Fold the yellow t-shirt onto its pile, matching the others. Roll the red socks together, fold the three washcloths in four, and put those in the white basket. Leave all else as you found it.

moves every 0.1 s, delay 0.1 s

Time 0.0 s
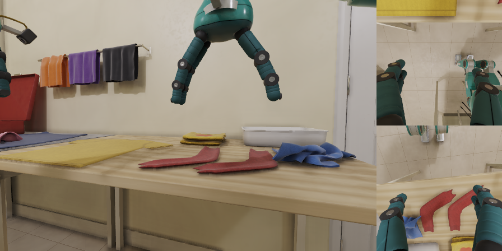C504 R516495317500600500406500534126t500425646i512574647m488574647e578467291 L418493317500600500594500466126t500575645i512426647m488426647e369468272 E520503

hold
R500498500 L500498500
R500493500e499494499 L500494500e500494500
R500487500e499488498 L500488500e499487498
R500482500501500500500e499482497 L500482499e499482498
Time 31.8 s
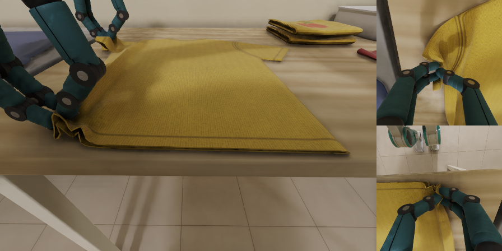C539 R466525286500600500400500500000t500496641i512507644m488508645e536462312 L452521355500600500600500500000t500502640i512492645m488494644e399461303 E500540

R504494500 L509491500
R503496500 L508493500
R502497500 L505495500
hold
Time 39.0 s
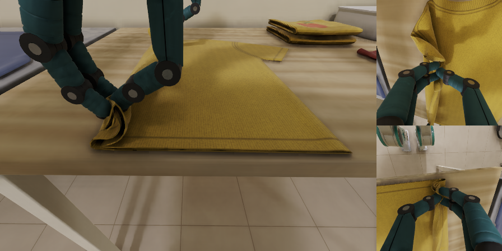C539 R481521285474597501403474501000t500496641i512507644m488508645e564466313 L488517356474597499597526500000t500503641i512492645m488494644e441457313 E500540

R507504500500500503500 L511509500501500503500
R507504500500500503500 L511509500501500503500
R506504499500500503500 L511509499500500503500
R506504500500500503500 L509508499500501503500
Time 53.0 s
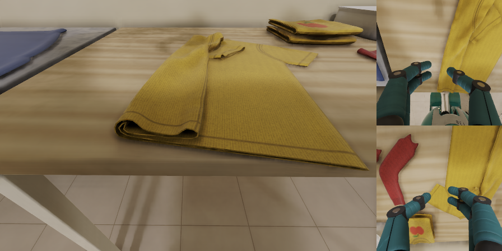C539 R550492329500600500400500504033t500475645i512525646m488524647e613444288 L479495327500600501600500496031t500525645i512476646m488476646e409448307 E500540

R496504527501502500500 L484500477499502501500
R495504525501502500500 L487500478
R495504523 L490500479499501500500
R494504521500501500500e487500511 L492500481500502500500e489494493
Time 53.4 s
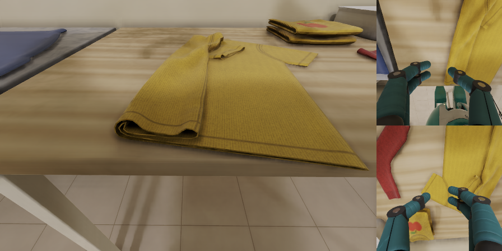C539 R548494340500600499400500507034t500474645i512525647m488525647e607446294 L473495317500600500600500493033t500526646i512476646m488475647e401447303 E500540

R493504520500502500500 L495500483e493494495
R492504518 L499500485499502500500
R489505517501502500500 L504502486
R485506517 L509504486500502501500
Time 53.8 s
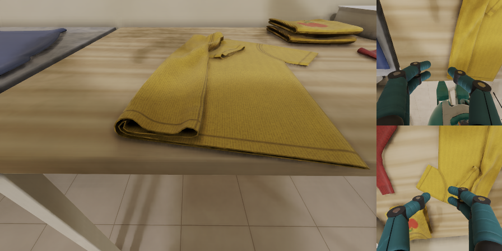C539 R545495349500600499400500509034t500474645i512525647m488525647e601446299 L471495309500600500600500490033t500526646i512476646m488475647e397445301 E500540

R481506516500502500500 L515506485
R478507515500502500500 L520508486500502501500
R476508514501502500500 L523510487
R475508514501502500500 L525511487500502500500
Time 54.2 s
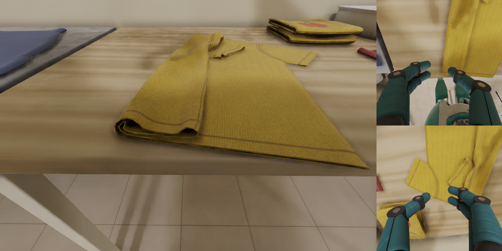C539 R536498356500600499401500512034t500474645i512525647m488525647e592448305 L478498303499600500599502488033t500526646i512476646m488475647e403446304 E500540

R474508513 L526512488500502500500
R474508512500502501500 L526513490500502501500
R476509511 L525513492500502501500
R479510509500502500500e480501505 L522513493
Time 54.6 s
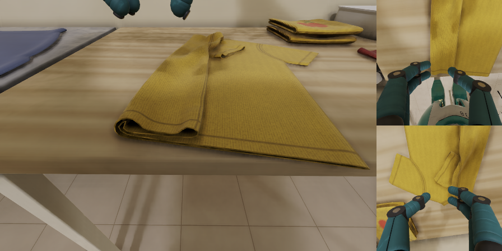C539 R524503362500600499401500515034t500474645i512525647m488525647e578451311 L491504298497600501599503484033t500526646i512476646m488475647e419450310 E500540

R483511507 L518514495500501500500
R486512506501501500500 L515515496500501500500
R488514505 L512516497
R490514504 L510516498
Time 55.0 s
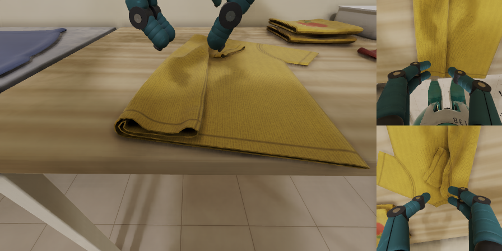C539 R518507364500600500401500517034t500474645i512525647m488525647e572452312 L497510296497600500599503483033t500526646i512476646m488475647e426452312 E500540

R492513503 L508515499500500500500
R493512502 L507513499
R496510502 L505511499
R497508501 L503509500
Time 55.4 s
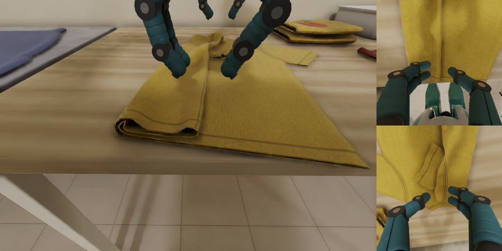C539 R514513365500600500401500517034t500474645i512525647m488525647e567456313 L501517296497600500599503483033t500526646i512476646m488475647e430457313 E500540

R498506500 L502506500
R498504500 L501504500
R499502500 L501502500
hold
